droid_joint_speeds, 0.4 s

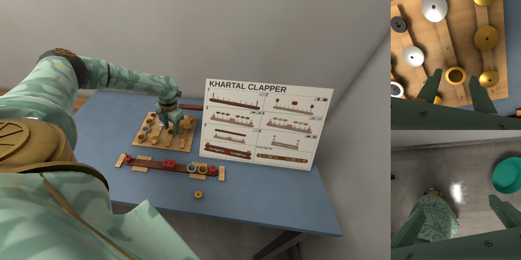R joints 34 -5 116 116 115 120 63, 47 -493 764, -1 0 -100, -72 -69 1, 110. L joints 86 70 -110 84 109 -71 41, 435 495 861, 0 1 -100, 12 -99 -1, 48. Torso joints 363. Base. Head 43 46. Camera 116 55 1402, 51 48 -72, 68 -73 0

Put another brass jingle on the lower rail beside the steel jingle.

[0.00, 0.00, 0.00, 0.00, 0.00, 0.00, 0.00, 0.00, -0.05, -0.03, 0.00, -0.04, -0.02, 0.07, -0.02, 0.57, 0.000, 0.000, 0.000, 0.000, 0.00, 0.00]
